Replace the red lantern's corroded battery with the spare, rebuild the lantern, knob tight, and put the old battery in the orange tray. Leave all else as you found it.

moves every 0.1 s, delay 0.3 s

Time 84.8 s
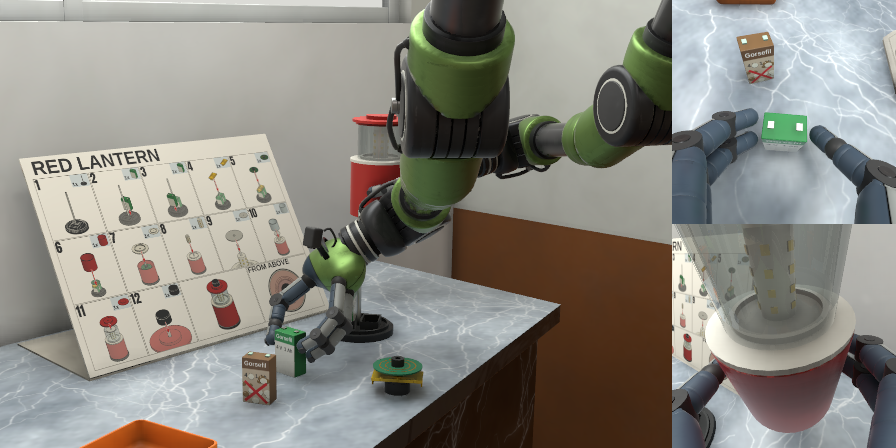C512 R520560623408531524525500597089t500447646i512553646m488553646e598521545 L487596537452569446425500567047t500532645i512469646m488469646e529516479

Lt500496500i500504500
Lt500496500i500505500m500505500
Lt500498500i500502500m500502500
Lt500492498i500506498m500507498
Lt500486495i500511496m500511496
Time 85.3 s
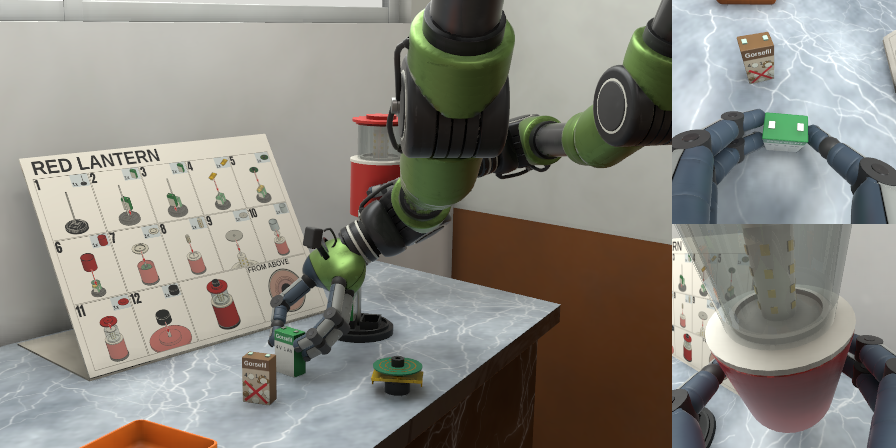C512 R520560623408531524525500597089t500447646i512553646m488553646e598521545 L487596537452569446425500567033t500526645i512476647m488476647e529516479

L500498499t500485494i500512496m500512496
L500491498t500484494i500512496m500513496
L501483500500501500500t500485495
L508478507500506500500
L518477517501513500500
L534479527500523499500
L549481533499530499500
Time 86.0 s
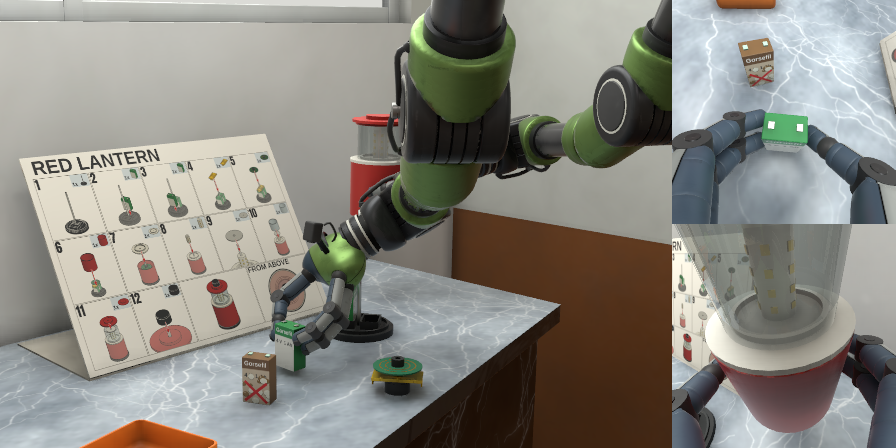C512 R520560623408531524525500597089t500447646i512553646m488553646e598521545 L487593537452569446426500567030t500524644i512477646m488477646e529517477

L560480533499536500500
L564478531500538500500
L561477535502540501500
L553482543502540500500
L536496550502538500500
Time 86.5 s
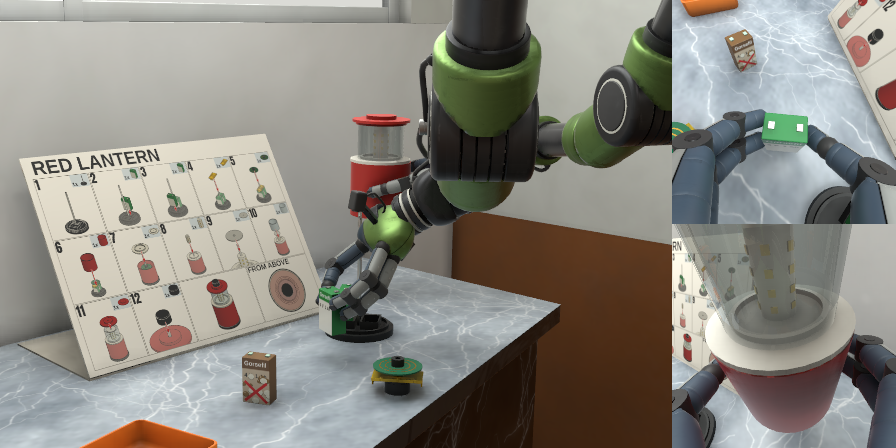C512 R520560623408531524525500597089t500447646i512553646m488553646e598521545 L503585549437569466454501589030t500524644i512477646m488477646e535521471

L519511553501533500500
L504520545501525500500
L496521533500518500500
L494514518
L495507508500505499500
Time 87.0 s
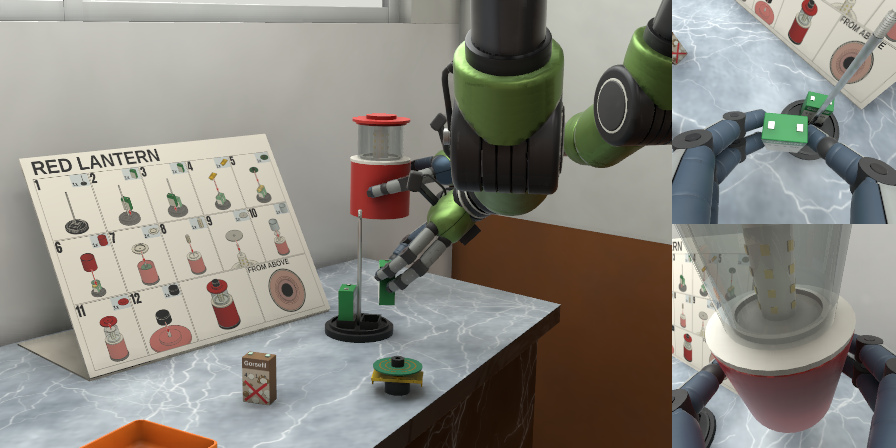C512 R520560623408531524525500597089t500447646i512553646m488553646e598521546 L520582569428569503504500600030t500524644i512477646m488477646e540523467

hold
hold
L500499499
hold
L497500499
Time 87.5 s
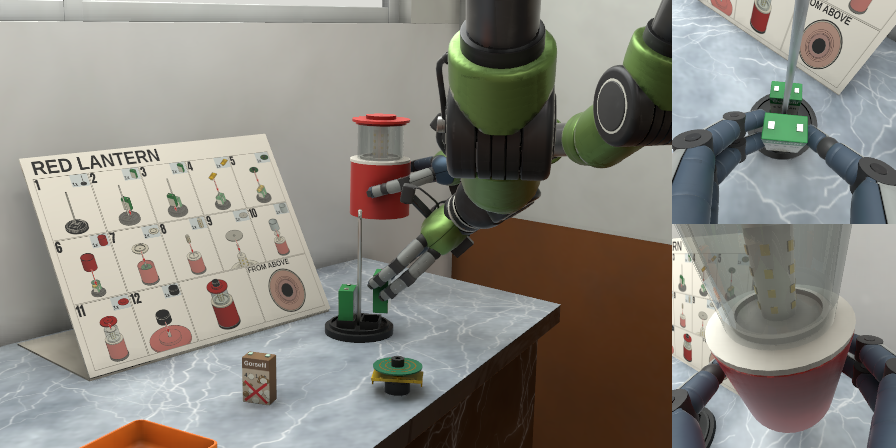C512 R520560623408531524525500597089t500447646i512553646m488553646e598521545 L518587576429569511516500599030t500524644i512477646m488477646e539520471

L492501500500499500500
L488503500499498501500
L488506501
L491509500
L496510499
L499509499
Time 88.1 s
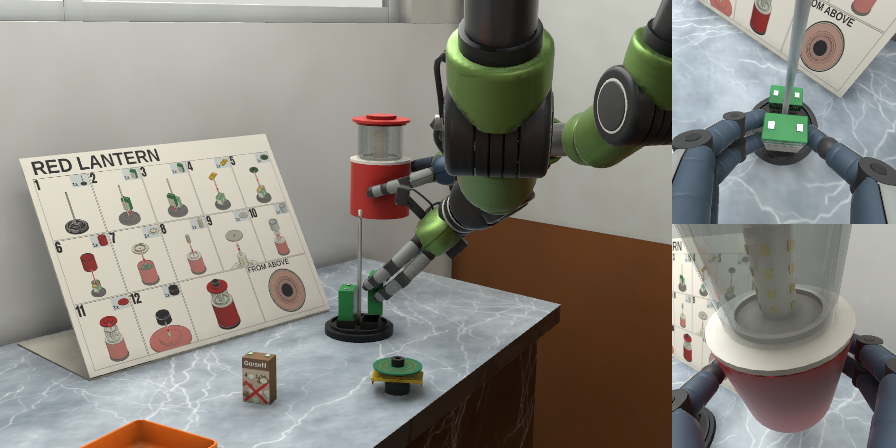C512 R520560623408531524525500597089t500447646i512553646m488553646e598521545 L516588576429569510515501599030t500524644i512477646m488477646e539520472

L500509499
L500508498
hold
hold
L500499499
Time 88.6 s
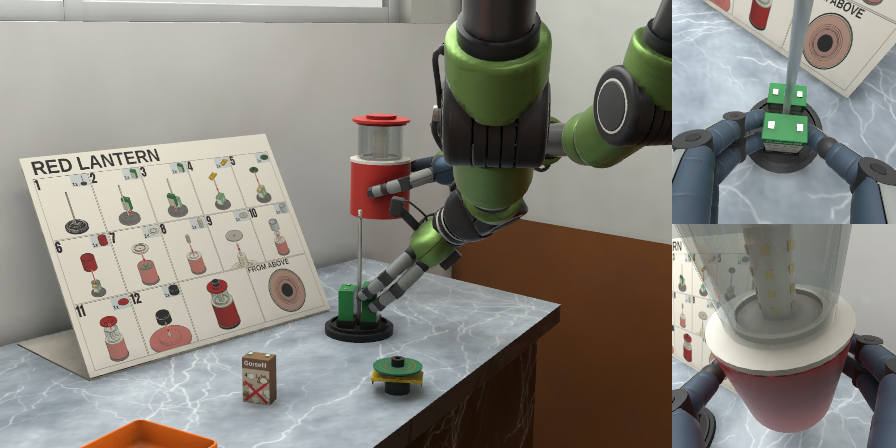C512 R520560623408531524525500597089t500447646i512553646m488553646e598521545 L514592576428569510514501599030t500524644i512477646m488477646e539518475

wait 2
Lt500489497i500510497m500510497
Lt500496499i500503499m500503499
Lt500501500i500499500m500499500
Lt500502500i500498500m500498500
Lt500503500i500497500m500497500
Lt500504500i500496500m500496500
Lt500513500i500487500m500487500
Lt500520501i500480500m500480500
hold
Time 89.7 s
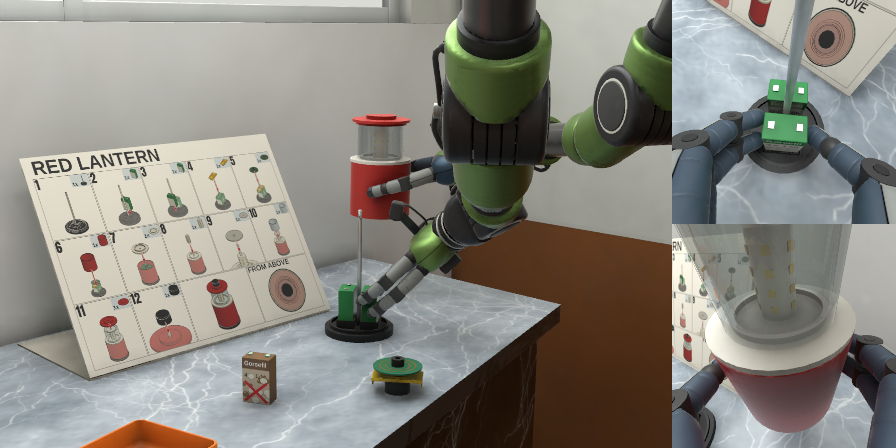C512 R520560623408531524525500597089t500447646i512553646m488553646e598521545 L514593576428569510514501599036t500527645i512474646m488474646e539517476

Li500489500m500489500
hold
hold
hold
L502497499
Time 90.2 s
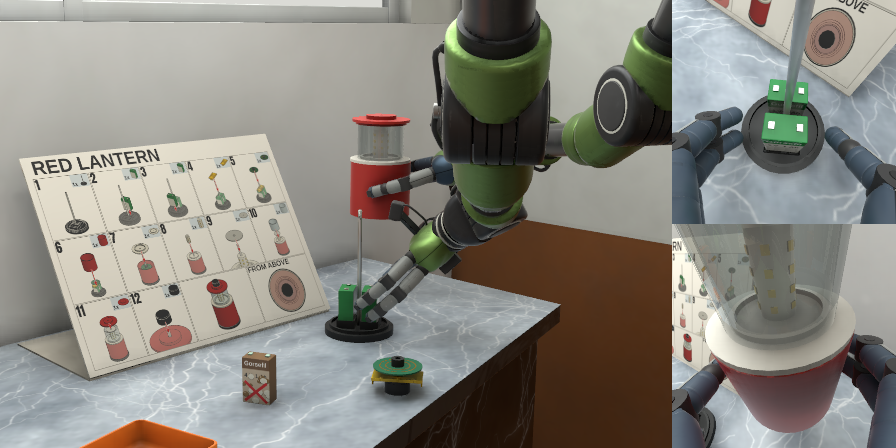C512 R520560623408531524525500597089t500447646i512553646m488553646e598521545 L514593576428569510514501599077t500547646i512454647m488454647e539517476

L504495498
L511488497
L518481496
L523477495
L523477495
L516483497
hold
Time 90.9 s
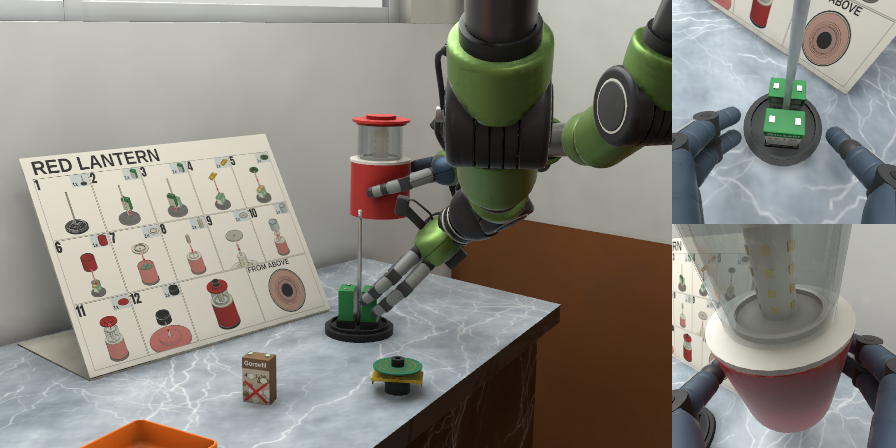C512 R520560623408531524525500597089t500447646i512553646m488553646e598521545 L517590576428569510515501599077t500548646i512453647m488453647e540518474

hold
L501499498
hold
hold
R500496498 L500497499
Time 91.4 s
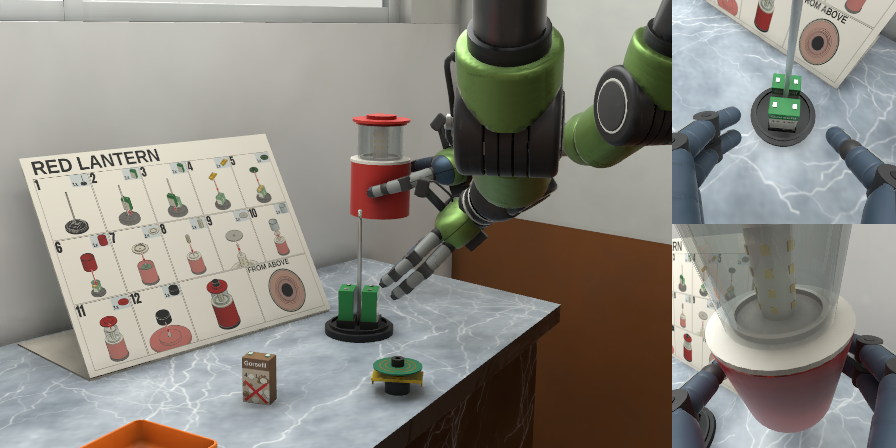C512 R520560623408531524525500597089t500447646i512553646m488553646e598521546 L523585575428569510515501599078t500548646i512453647m488453647e541520472

R500490498e499490502 L500490499e500490502
R500480498e499481503 L500481499e500481502
R500471499e499473502 L500471499e500473501
R500466499e500471502 L500467498e500471501
R500466498e500471502 L500467498e500471500
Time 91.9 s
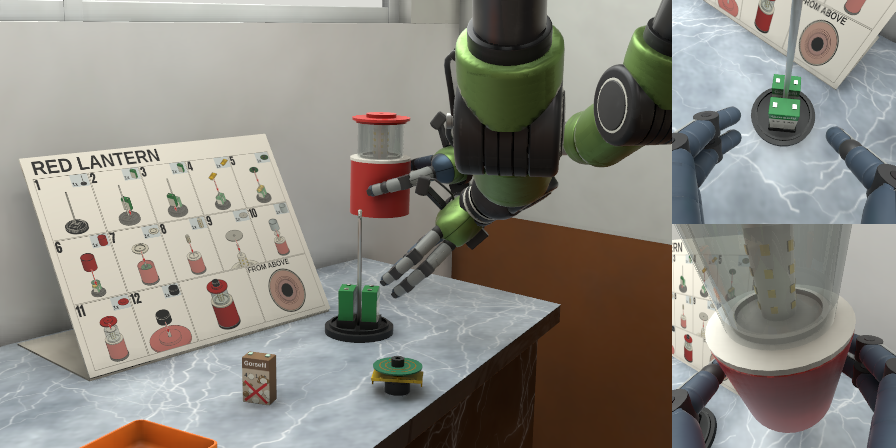C512 R520559623408531524525500597089t500447646i512553646m488553646e598521545 L523584575428569510515501599078t500548646i512453647m488453647e541519472

R500470498e499470502 L500471498e500470502
R500479498e499474504 L500480499e500474504
L500489499
hold
hold
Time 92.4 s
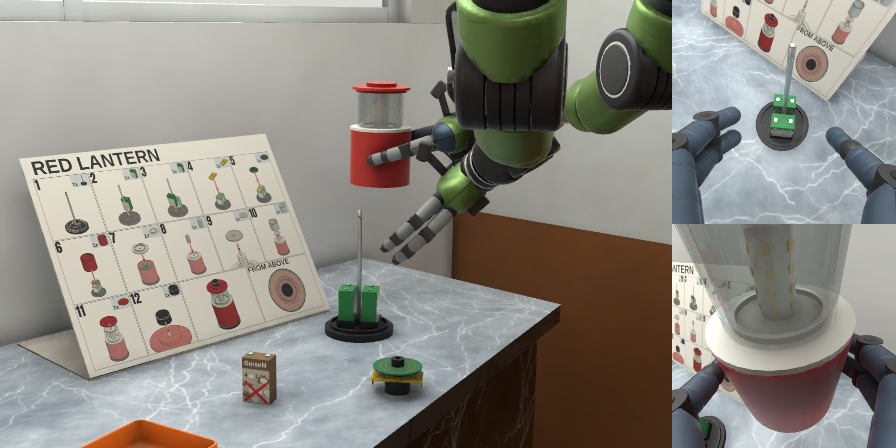C512 R520547623408531524525500597089t500447646i512553646m488553646e598510545 L523571575428569510514501599078t500548646i512453647m488453647e541509471

hold
L499502488506492492500
L498505477512484484500
L496510462519473474500
L495511451524466468500
L495512443527460464500
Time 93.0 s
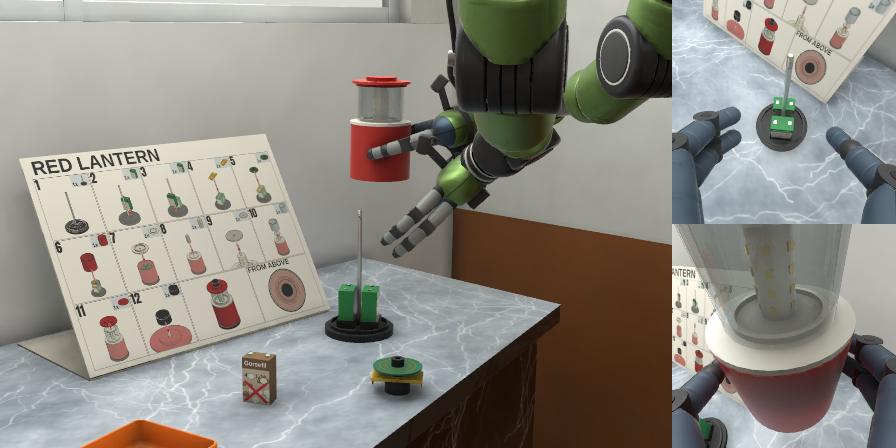C512 R520545623408531524525500597089t500447646i512553646m488553646e598506545 L523570575429570509513500599078t500548646i512453647m488453647e541505471

L495510438528457462500
L496508436527456462500
L496506434525455462500
L496507433524453463500
L495511433522452464500
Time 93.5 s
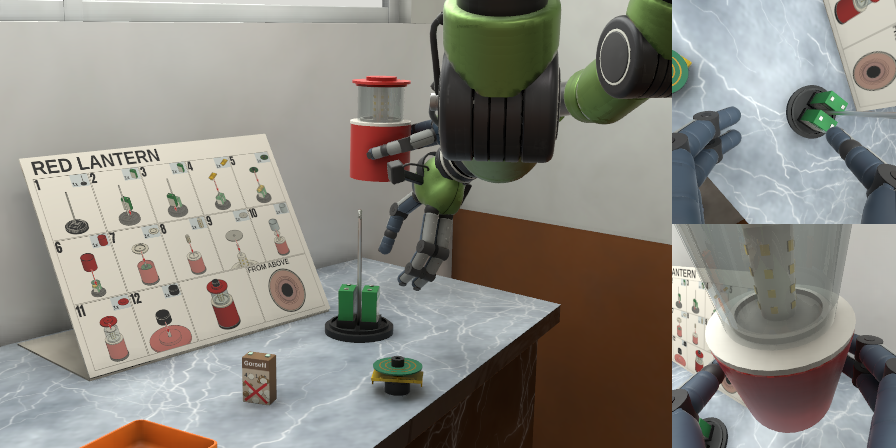C512 R520545623408531524525500597089t500447646i512553646m488553646e598506545 L522575556461592510462474589078t500548646i512453647m488453647e535514451

L493521435519452467500
L491530440516454471500
L491534453511463478500
L492531467508473485500
L495521482504485492500
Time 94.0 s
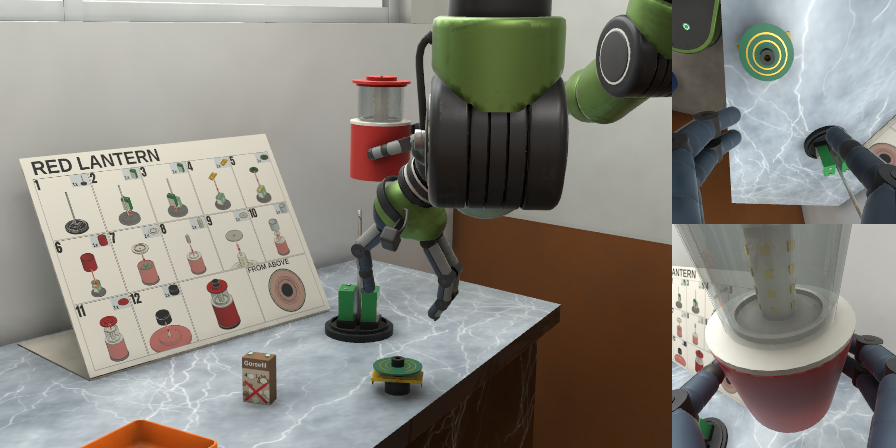C512 R520545623408531524525500597089t500447646i512553646m488553646e598506546 L522579532497596528411484543078t500548646i512453647m488453647e530518421

hold
L499503497
hold
hold
L501506502
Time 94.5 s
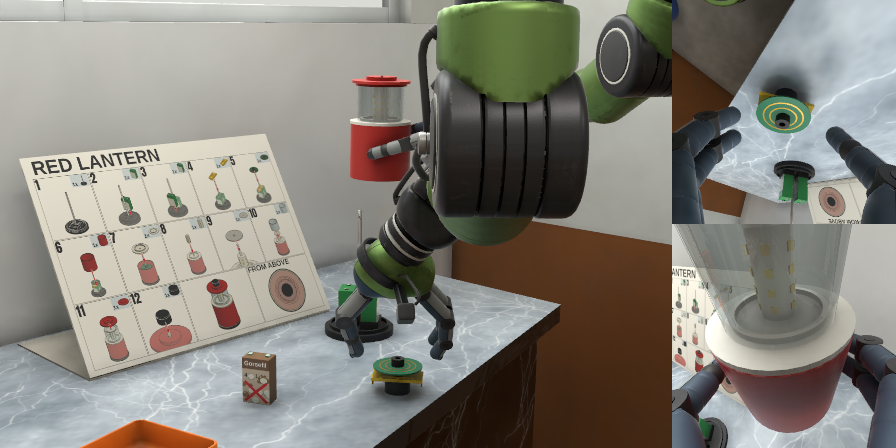C512 R520545623408531524525500597089t500447646i512553646m488553646e598506546 L519590517506591542400506500078t500548646i512453647m488453647e529517410

L501513505
L502519508
L502520509
L502518509
L501515507
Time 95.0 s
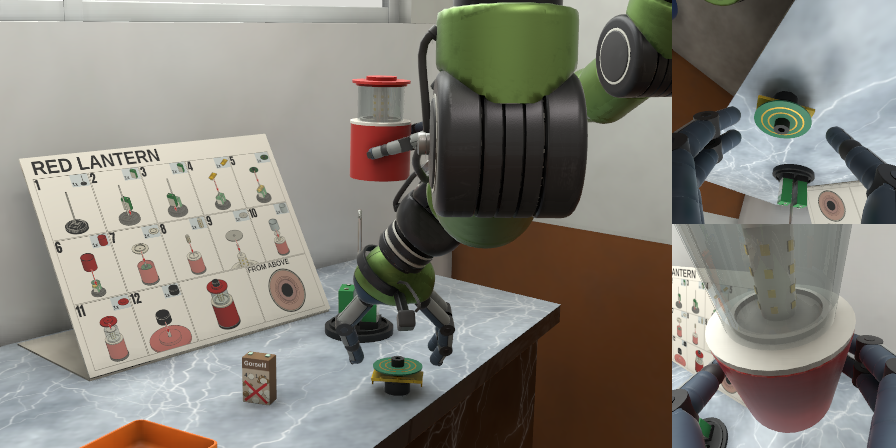C512 R520545623408531524525500597089t500447646i512553646m488553646e598506546 L519593518506591542400507500078t500548646i512453647m488453647e529517411

L501510503
hold
hold
hold
hold
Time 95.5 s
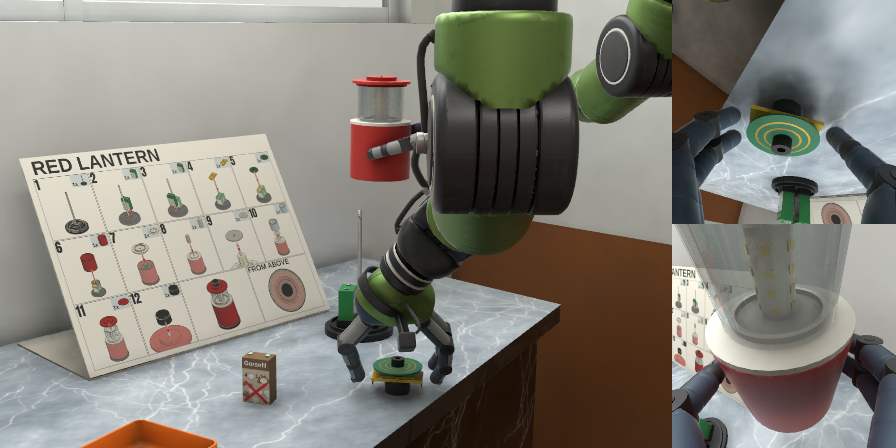C512 R520545623408531524525500597089t500447646i512553646m488553646e598506546 L519600521506591542400507500078t500548646i512453647m488453647e530518417

Lt500488500i500514500
hold
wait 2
Lt500495500i500507500
Lt500493499i500510499
Lt500491499i500513498
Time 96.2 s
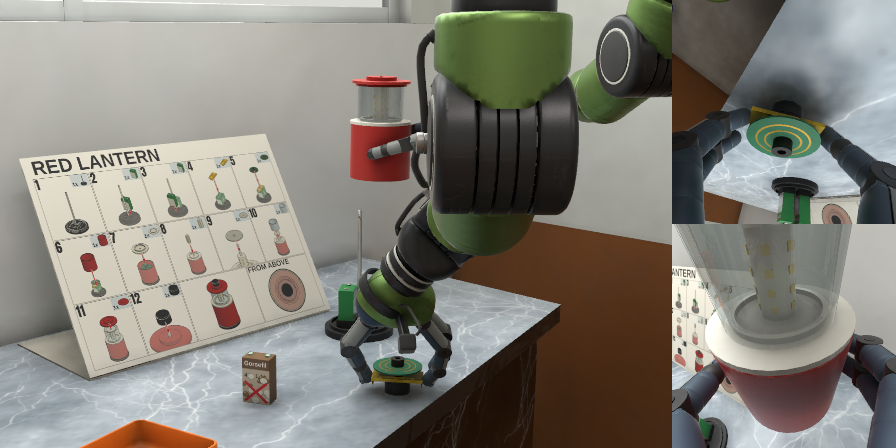C512 R520545623408531524525500597089t500447646i512553646m488553646e598506546 L519600521506591542400507500063t500538646i512464647m488453647e530518417

Lt500490499i500515497
Lt500489498i500518496
Lt500488498i500519496
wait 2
L500492499
L500484501
L498474508
L496467518
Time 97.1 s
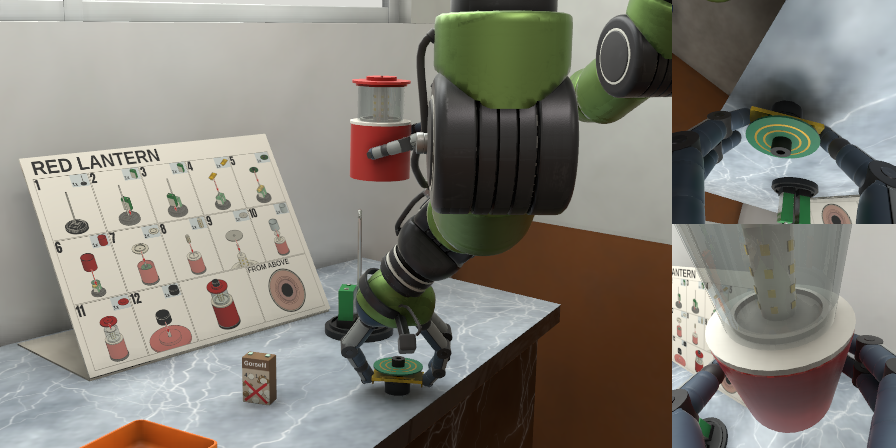C512 R520545623408531524525500597089t500447646i512553646m488553646e598506546 L519600521506591542400507500061t500536646i512465647m488453647e530518417

L494460531500499500500
L492457541
L492454547
L491454549500499500500
L491453549
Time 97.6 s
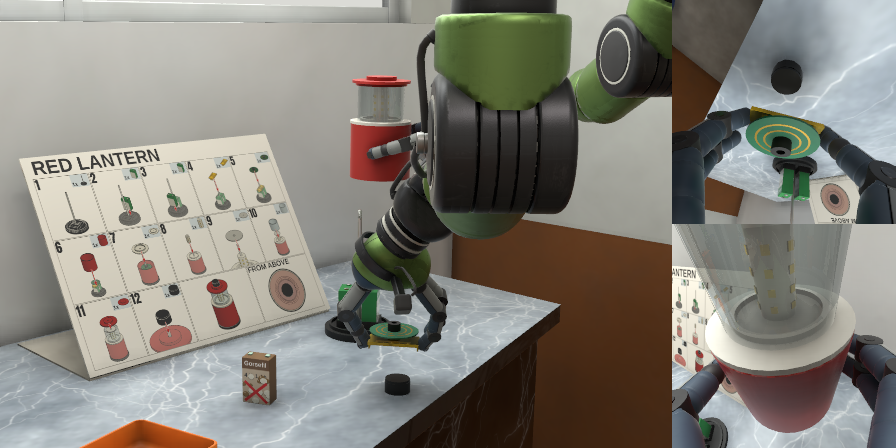C512 R520545623408531524525500597089t500447646i512553646m488553646e598506546 L518588528506591542400507499061t500536646i512465647m488453647e530518419

L491452549
L490452548
L490452548
L490452548
L491454549500501500500
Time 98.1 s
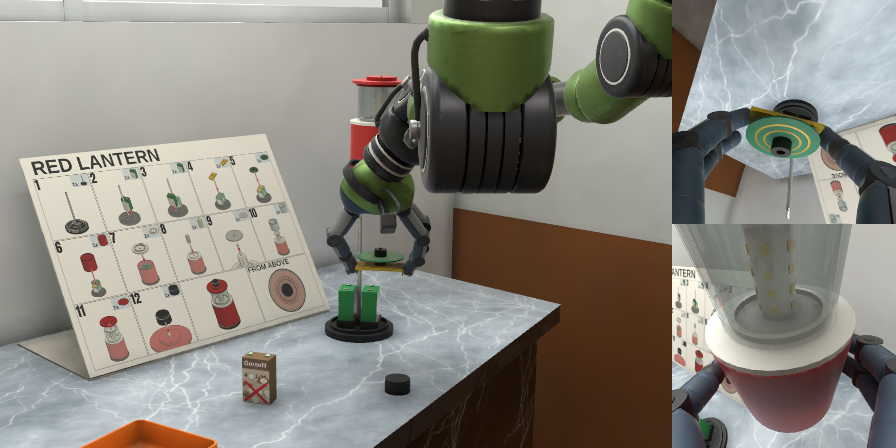C512 R520545623408531524525500597089t500447646i512553646m488553646e598506546 L514570548505591542400507498061t500536646i512465647m488453647e530517436

L491461551
L491472551500502500500
L493491540501502500500
L495507526
L498513511
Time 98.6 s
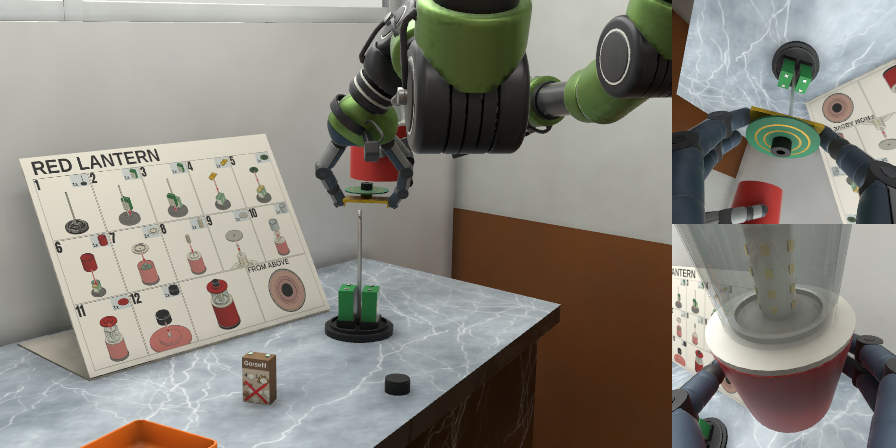C512 R520545623408531524525500597089t500447646i512553646m488553646e598506545 L511552569506591541400507499061t500536646i512465647m488453647e529512457

hold
hold
hold
hold
L500504499
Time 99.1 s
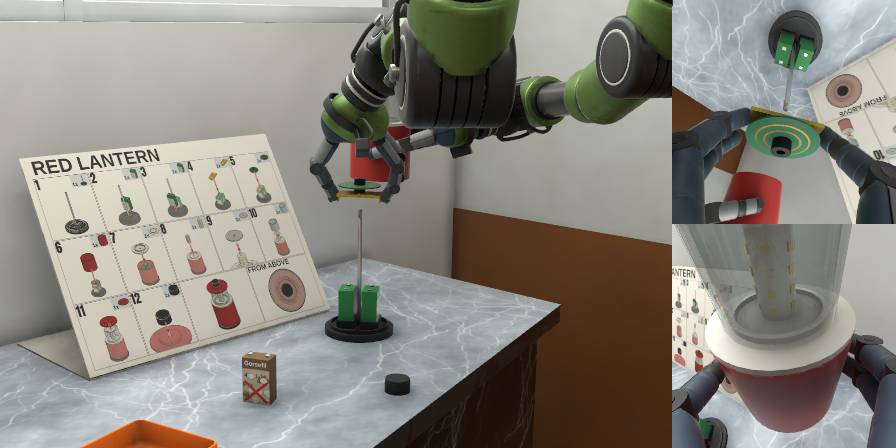C512 R520545623408531524525500597089t500447646i512553646m488553646e598506545 L509554578506591542400507501061t500536646i512465647m488453647e528508468

L500508498
L500511498500500499500
L500511498
L500510499
L500509499
hold
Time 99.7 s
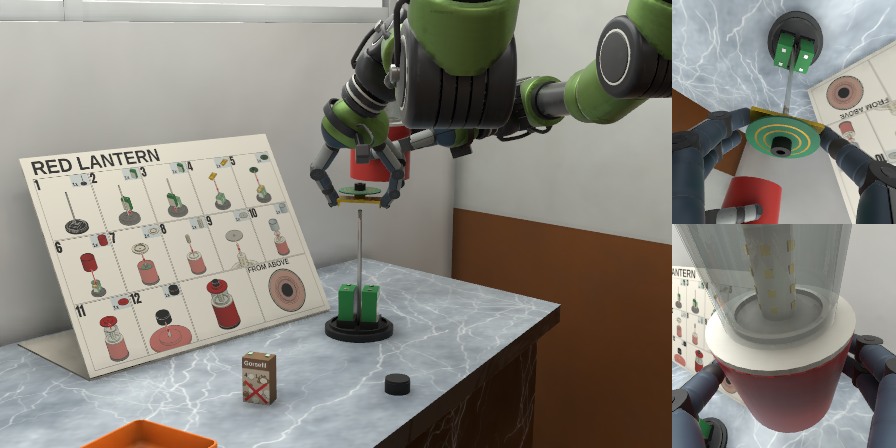C512 R520545623408531524525500597089t500447646i512553646m488553646e598506545 L509556578507591542400507501061t500536646i512465647m488453647e528508467

hold
hold
hold
L500501498
L501504498
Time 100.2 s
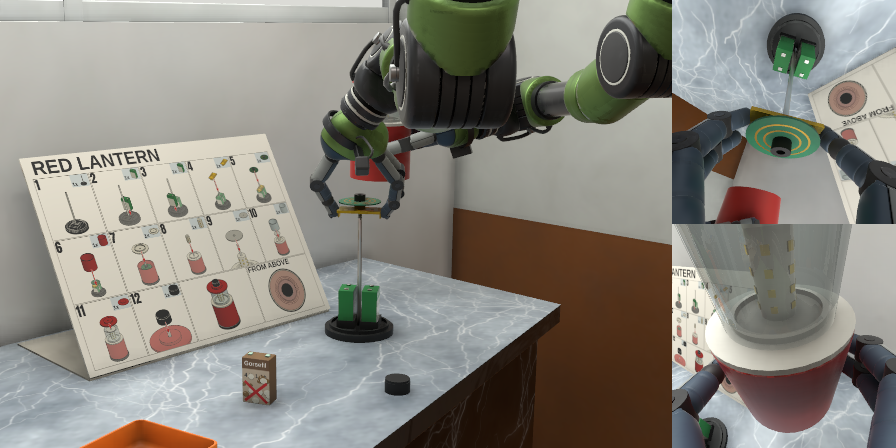C512 R520545623408531524525500597089t500447646i512553646m488553646e598506545 L509560578507590542400508501061t500536646i512465647m488453647e528508468

L501506499
L500508499
L500508499
L500508498
L500509498
L500509498
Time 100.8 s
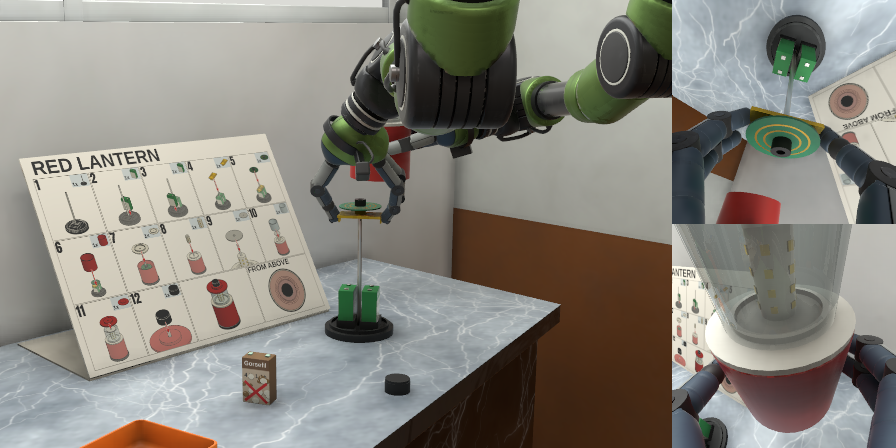C512 R520545623408531524525500597089t500447646i512553646m488553646e598506545 L509562578507591542400508501061t500536646i512465647m488453647e528508468

L500509499
L500511499
L500518499
L500527499
L500535498
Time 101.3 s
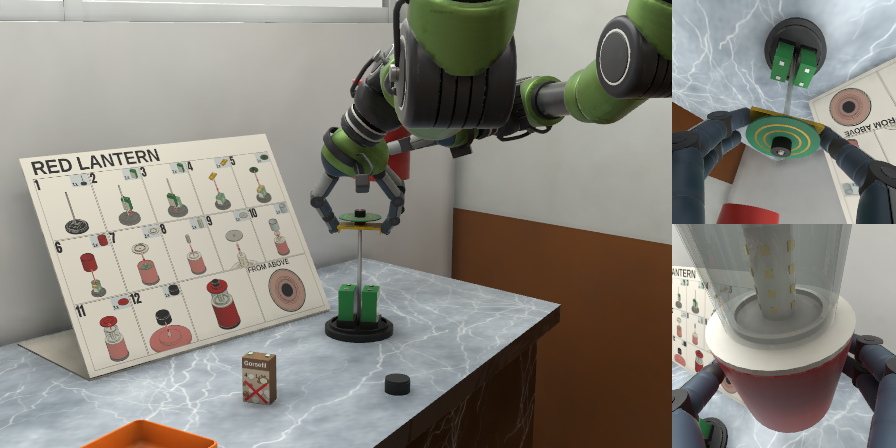C512 R520545623408531524525500597089t500447646i512553646m488553646e598506545 L509566578507591542400508501061t500536646i512465647m488453647e528508468

L500537498
L500532498
L500524499
L501518499
L500514498
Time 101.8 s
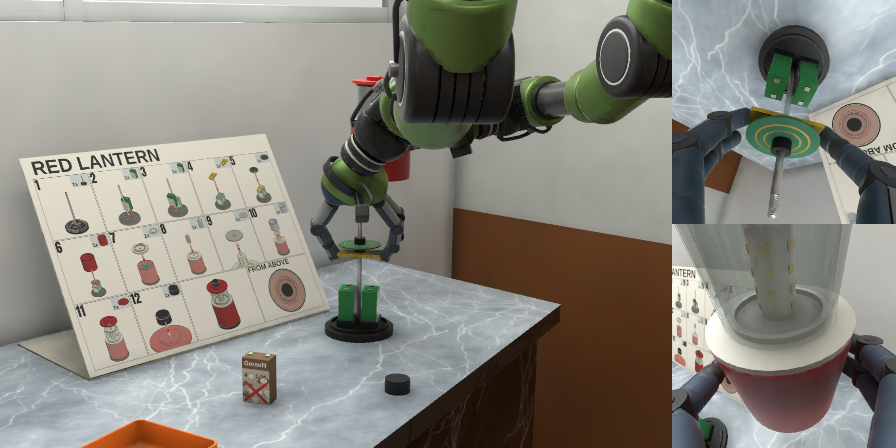C512 R520545623408531524525500597089t500447646i512553646m488553646e598506545 L509577578507591542400508501061t500536646i512465647m488453647e527507469

L500512498
L500510498
L500507499
hold
L500501499
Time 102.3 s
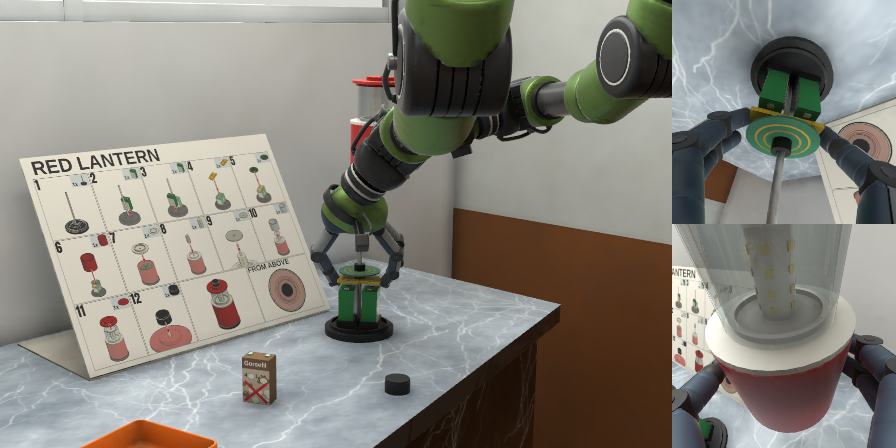C512 R520545623408531524525500597089t500447646i512553646m488553646e598506545 L509585578507591542400508501061t500536646i512465647m488453647e527505472

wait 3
L500500498t500499500i500502500
L500499498t500501500i500501500
L500498497t500501500i500499500m500498500
L500494496t500502500i500498500m500497500
L499484491t500503500i500497500m500495500
L498472485500498500500t500511500i500490500m500492500
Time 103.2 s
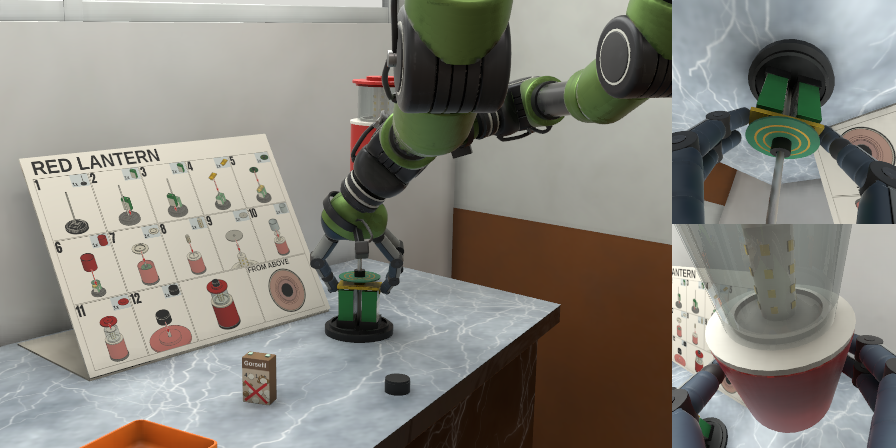C512 R520545623408531524525500597089t500447646i512553646m488553646e598506545 L509587578507590542400508501063t500538646i512463647m488453647e527505473

L497463475500487496500t500509500m500496500
L496461466500473490500m500500499
L499471460501458484500m500504500
L503486458501447480500i500499500m500506500
L507503458500441478500
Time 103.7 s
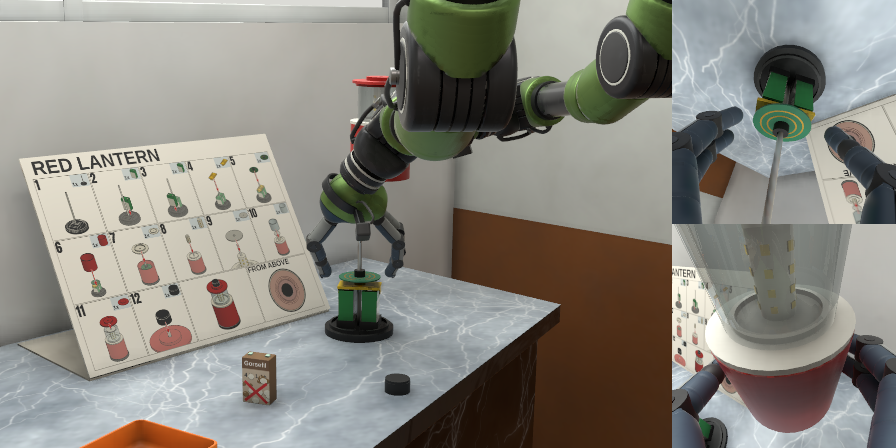C512 R520545623408531524525500597089t500447646i512553646m488553646e598506545 L508580574506590542400508497079t500546646i512455647m488446647e528508466

L509514459499438478500
L511520459498437479500
L512523457497437480500
L513523455496436481500
L513521454495436482500
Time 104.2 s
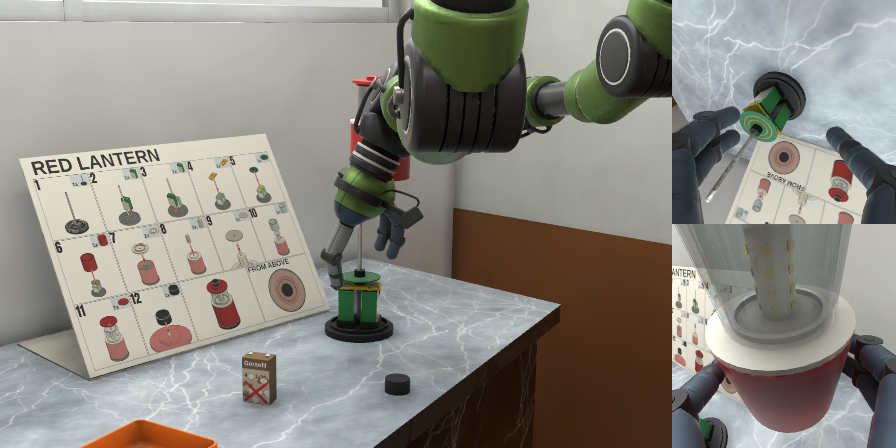C512 R520545623408531524525500597089t500447646i512553646m488553646e598506545 L510576557498589545437534430079t500548646i512453647m488452647e528512458

L514519453493436483500
L514519451491436483500
L514519451490436483500
L513519452489438484500
L511517459490446486500
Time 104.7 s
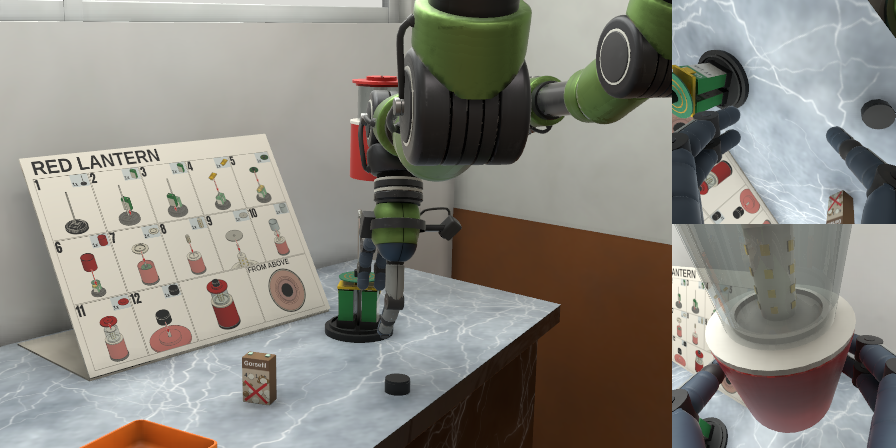C512 R520545623408531524525500597089t500447646i512553646m488553646e598506545 L515585539485593533523535409079t500548646i512453647m488453647e528514452

L508514467491457489500
L505509479494473493500
hold
hold
L500500498
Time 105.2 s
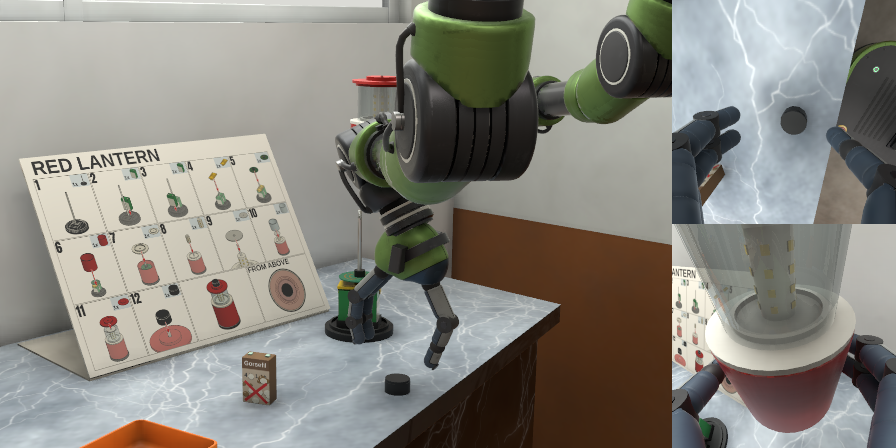C512 R520545623408531524525500597089t500447646i512553646m488553646e598506545 L520592522488599508585514450079t500548646i512453647m488453647e527516443

hold
hold
L500507499t500492500i500507500m500508500
L500514499t500488500i500511500m500512500
L500519499t500488500i500511500m500512500
L500518499t500488500i500512500m500512500
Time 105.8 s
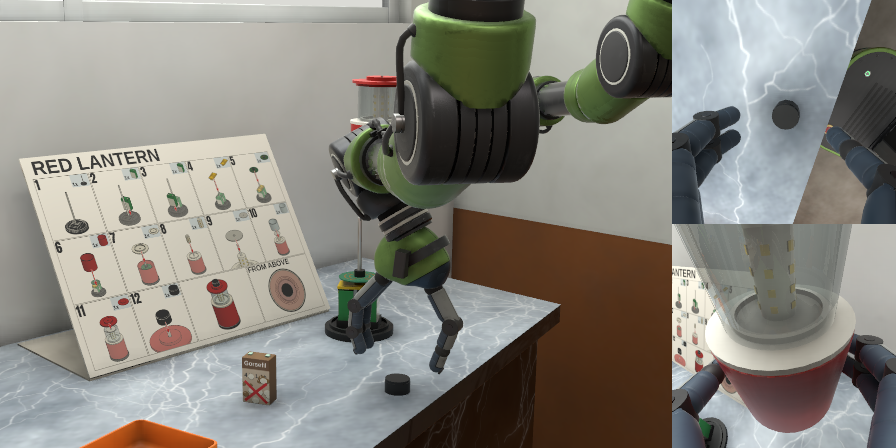C512 R520545623408531524525500597089t500447646i512553646m488553646e598506546 L520593520489599505589512456079t500548646i512453647m488453647e527516442

L500516499t500497499i500502499m500502499
L500513499t500487497i500510498m500510498
L500509499t500497500i500505500m500505500
Lt500490498i500509499m500508499
Lt500502501i500501500m500500501
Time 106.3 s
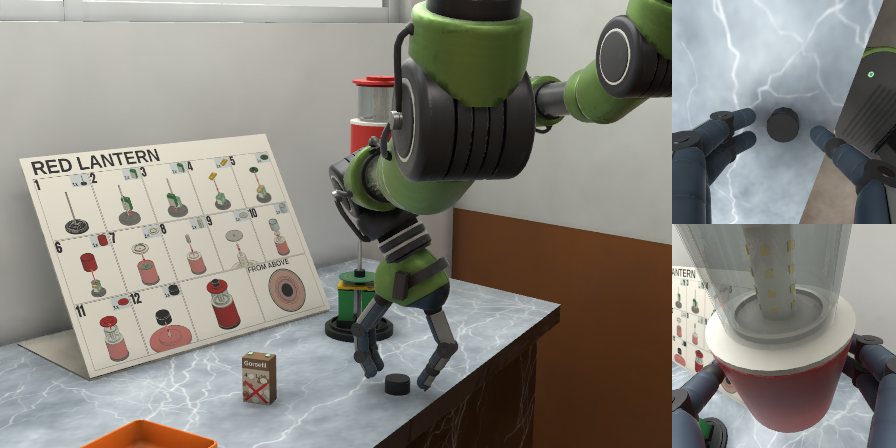C512 R520545623408531524525500597089t500447646i512553646m488553646e598506546 L520600520489599505589512456049t500533645i512466647m488467646e526516444

hold
Li500498501m500498501
Lt500504501
Lt500497501i500508500m500505500
Lt500497501i500510500
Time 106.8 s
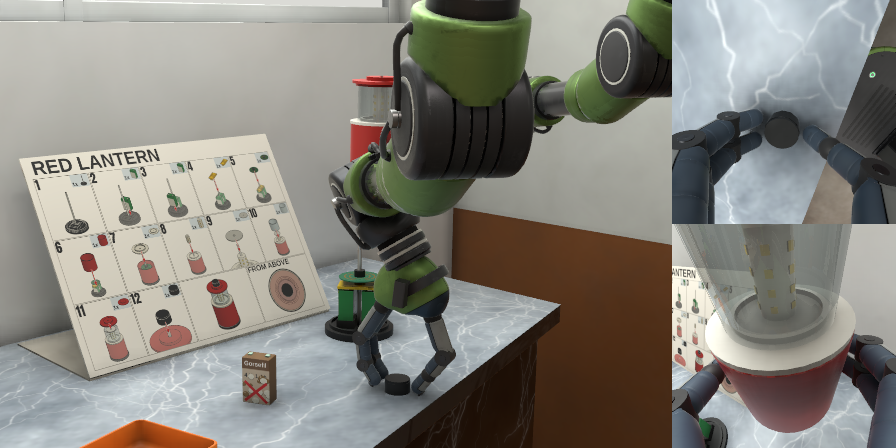C512 R520545623408531524525500597089t500447646i512553646m488553646e598506545 L520601520489599505589512456037t500526644i512472646m488472647e526516445

Lt500497501i500505500m500505500
Lt500496500i500505500m500505500
Lt500495500i500503500m500505500
Lt500499500i500501500m500501500
Lt500490497i500508498m500507498
Lt500481492i500515494m500514495
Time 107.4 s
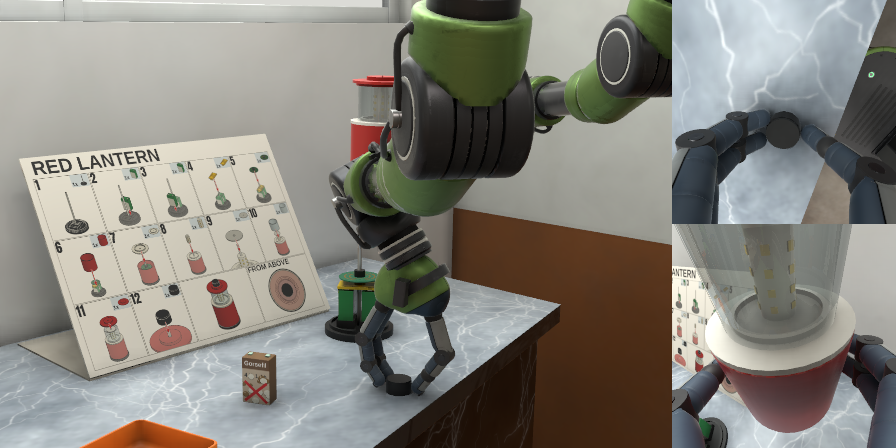C512 R520545623408531524525500597089t500447646i512553646m488553646e598506546 L520601520490599505589511456029t500524646i512479647m488478647e526516445

R499498492500501500500 L499496499t500477490i500518493m500517494
R497498480500504500500 L500486499t500480492i500516494m500515495
R494498464500507500500 L494475503500494500500i500517494m500516495
R491497451500510500500 L484465509500485500500t500482493m500516494
R489496443500511500500 L470458517500472500500i500516494
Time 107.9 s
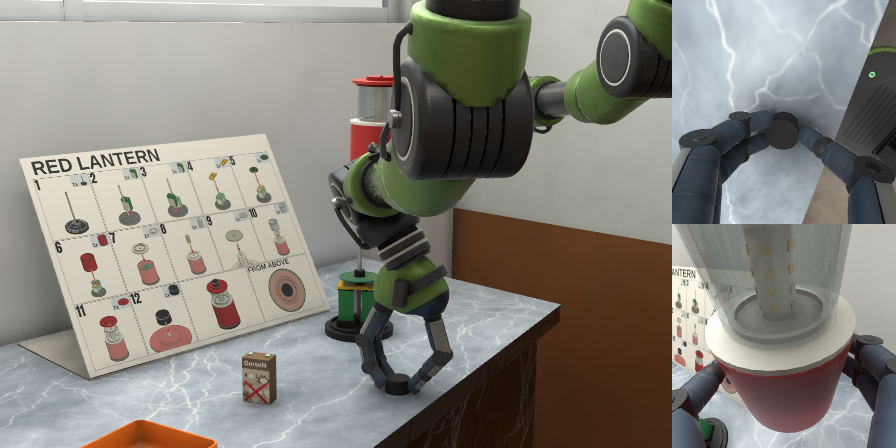C512 R520545622408531524525500597089t500447646i512553646m488553646e598506545 L520601520490599505589512456022t500520644i512482646m488480646e526516445

R488496439500512500500 L457455526499460500500m500515494
R488496439500512500500 L449453533498452499500
R488497439500512501500 L446452538498448499500
R489501440500512501500 L447451541497447499500
R490509441500512501500 L449450544497448498500
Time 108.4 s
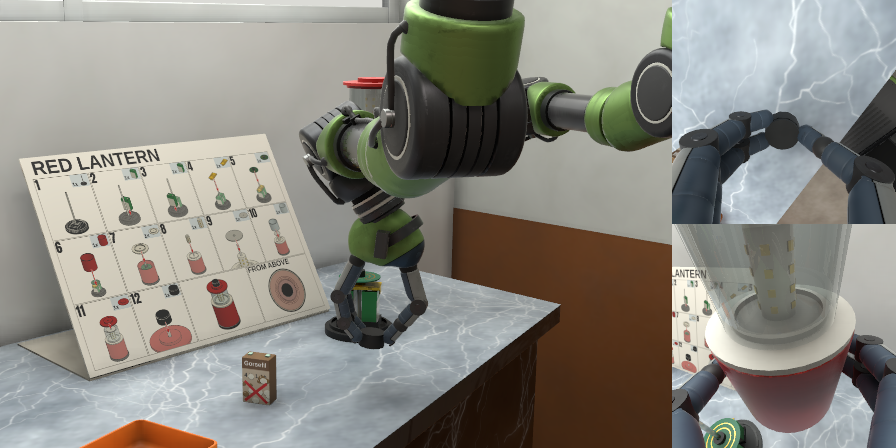C512 R516545605412532535537500593089t500447646i512553646m488553646e602516521 L512588525488599502597512479022t500520644i512482646m488481646e524516445

R492521449500510500500t500533496i500471499m500471499 L453450547497448498500
R493535460500508500500 L456450550497448497500
R496544474 L462451554497448498500
R498548486 L468452559498449498500t500483494m500514495
R500543494 L480455563499451500500
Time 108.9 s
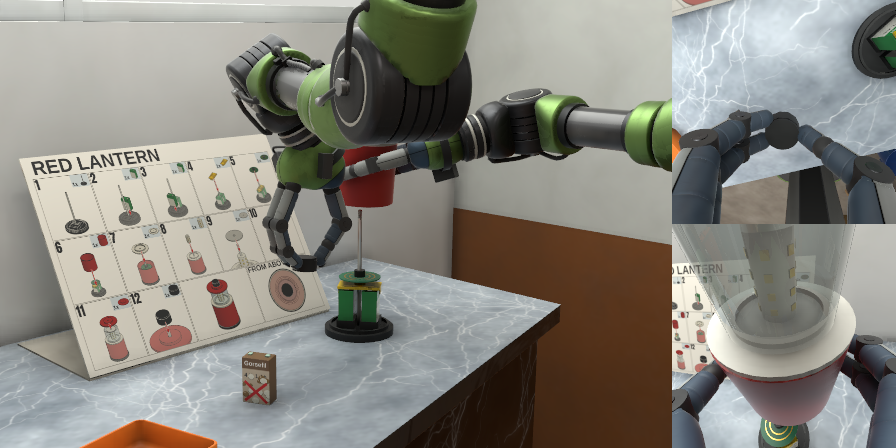C512 R511548580420533551554500584088t500448645i512553646m488553646e612518497 L489567544495599490583510555022t500520644i512482646m488481646e515510459

R501534498 L494459566500453503500
R501524498 L507468560501461506500
R501517499 L517477548502471508500
R501511499 L518487531502483508500
L513494516
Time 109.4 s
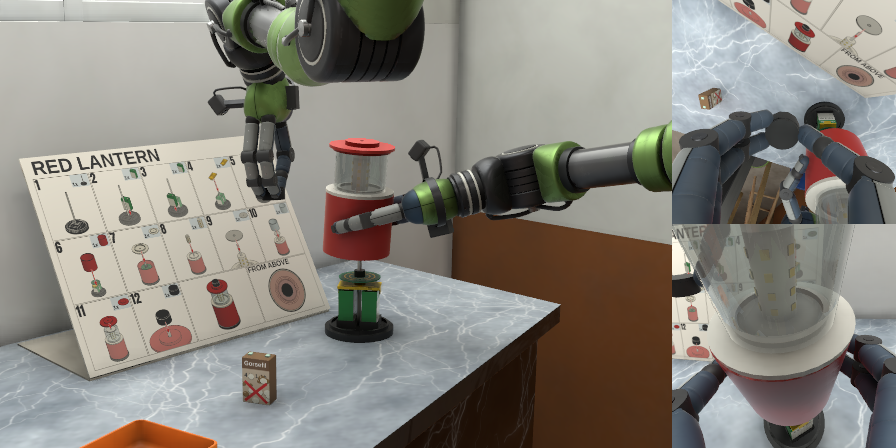C512 R510566576422532553556500583088t500448645i512553647m488552647e614518496 L479549569505599486528512595022t500520644i512482646m488481646e506498478

L506497506501497503500
hold
hold
hold
hold
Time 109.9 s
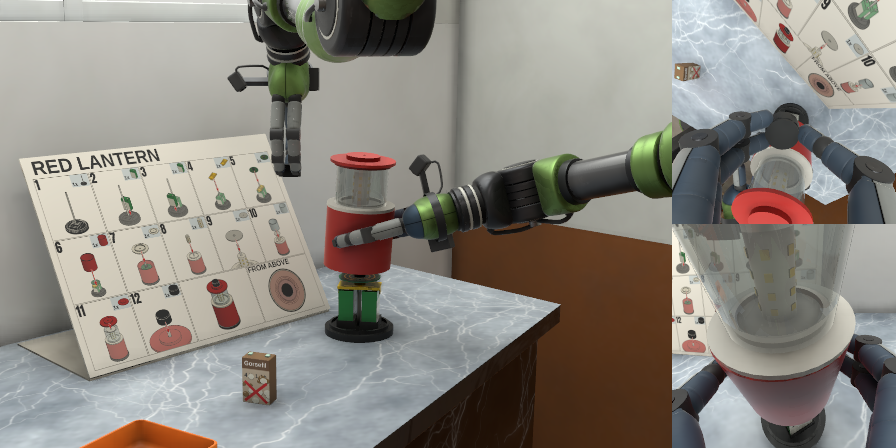C512 R511569576421532553556500583088t500448645i512553647m488552647e613518497 L484545580500599488507512599022t500520644i512482646m488481646e510492487

hold
hold
L500500497
hold
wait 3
R501498498498500497500
